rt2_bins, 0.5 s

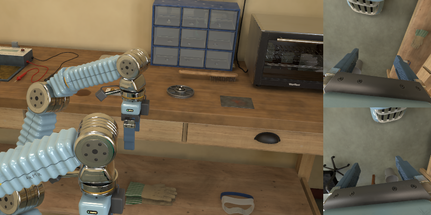R 425 -203 957, 0 0 -100, 0 100 0, 94. L 425 203 946, 0 0 -100, 0 100 0, 94. Camera 563 -741 1520, -5 89 -45, 100 8 5

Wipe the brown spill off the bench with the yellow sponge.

0 128 128 128 128 128 128 0 113 195 134 137 117 180 0
